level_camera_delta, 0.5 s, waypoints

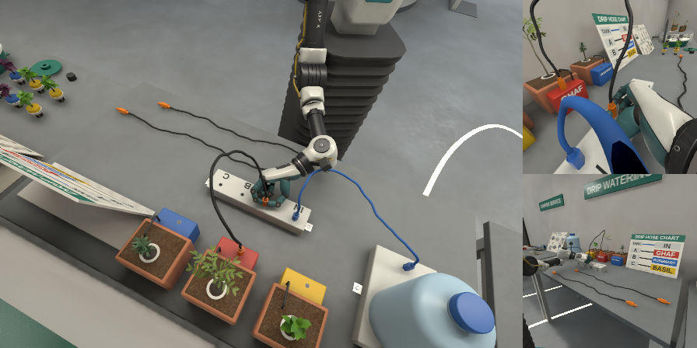R 65 636 310, -27 68 -69, -96 -21 18, 0, tips 23 38 103, 18 61 108, 7 45 63, -10 43 56, -22 42 51. Base. Camera 681, 7 83 55, 100 -9 0

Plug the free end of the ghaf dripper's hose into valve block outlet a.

R502515505501500499500t499523484i506472479m500500499r500500500l500500500 B500500500
